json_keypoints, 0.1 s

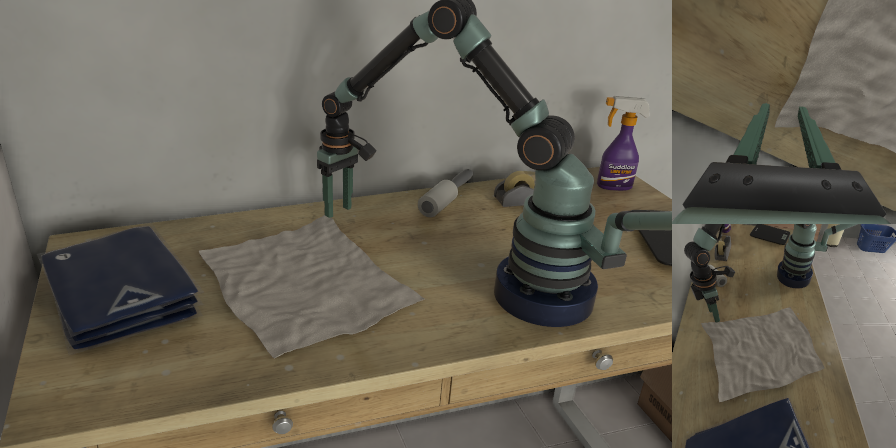R 306 -341 49, 0 0 -100, 88 48 0, 42. Camera 587 870 718, -19 -85 -50, -97 23 -1
{"arm": {"points": [306.3, -341.2, 168.8, 278.9, -355.9, 48.9, 333.1, -325.9, 48.8]}}

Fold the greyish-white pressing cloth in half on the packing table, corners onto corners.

{"arm": {"points": [309.2, -346.1, 151.8, 279.8, -356.3, 31.9, 338.1, -335.1, 31.8]}}
